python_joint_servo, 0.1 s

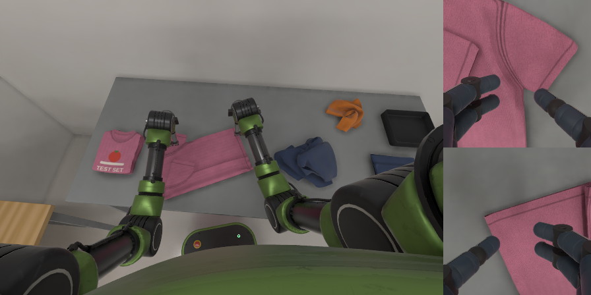R joints -7 6 96 -9 -63 -167, 571 -172 102, 1 0 -100, -100 8 -1, 35, tips 0 -27 146, 12 25 147, -12 25 147. L joints -14 8 94 -10 -63 -165, 572 116 103, 0 0 -100, 100 0 0, 35, tips 0 26 145, 12 -26 147, -12 -25 147. Torso joints 717. Base. Camera 95 -11 902, 43 -8 -90, -18 -98 0
right.servo_j([-0.129, 0.107, 1.677, -0.149, -1.092, -2.914])
right.gripper.move(0.035)
right.move_thumb(0.000, -0.027, 0.146)
right.move_index(0.012, 0.025, 0.147)
right.move_middle(-0.012, 0.025, 0.147)
left.servo_j([-0.243, 0.138, 1.641, -0.170, -1.097, -2.877])
left.gripper.move(0.035)
left.move_thumb(0.000, 0.026, 0.145)
left.move_index(0.012, -0.026, 0.147)
left.move_middle(-0.012, -0.025, 0.147)
torso.move(0.717)
base.move(0.000, 0.000, 0.000)

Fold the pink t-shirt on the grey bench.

right.servo_j([-0.131, 0.121, 1.642, -0.145, -1.072, -2.918])
right.gripper.move(0.033)
right.move_thumb(0.000, -0.026, 0.146)
right.move_index(0.012, 0.025, 0.146)
right.move_middle(-0.012, 0.024, 0.147)
left.servo_j([-0.240, 0.158, 1.598, -0.171, -1.074, -2.888])
left.gripper.move(0.033)
left.move_thumb(0.000, 0.025, 0.145)
left.move_index(0.012, -0.025, 0.147)
